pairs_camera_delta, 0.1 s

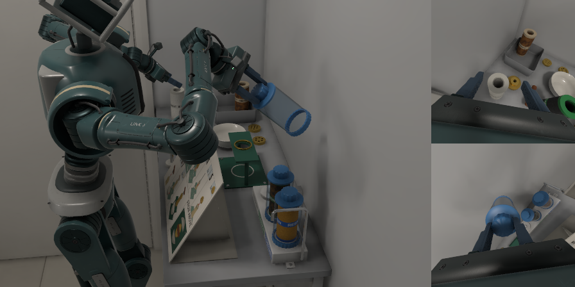R 107 -132 1374, 72 49 49, -38 87 -31, 43. L -166 -250 2135, 66 32 68, 50 49 -71, 82. Base. Camera 1070, -1 -85 -52

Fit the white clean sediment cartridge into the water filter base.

R: position x=+0 y=+0 z=+0 rotation rx=+0.0 ry=+0.1 rz=-0.2 grip=-11 | L: position x=-11 y=+16 z=+4 rotation rx=-3.1 ry=-5.0 rz=-4.2 | base forward=+0 left=+0 turn_left=+0.0
